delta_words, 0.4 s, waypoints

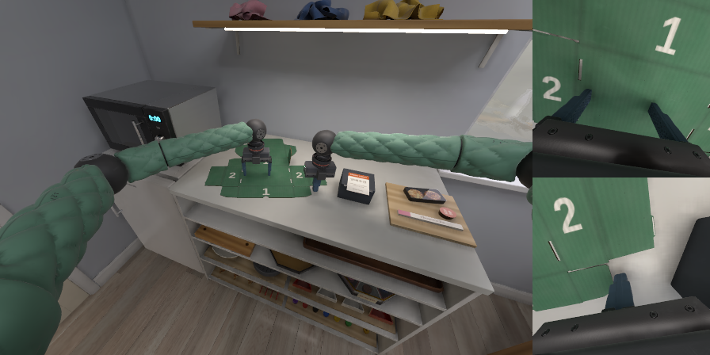R 202 536 607, 0 100 0, 100 0 0, 0. L -43 541 719, 0 100 0, 100 0 0, 100. Base. Head 0 38. Camera 556, 0 62 78, 100 0 0

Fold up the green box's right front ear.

R left 10 down 8 tipaway 0 L down 15 near 2 tipaway 0 open 1 B500500500 E500501
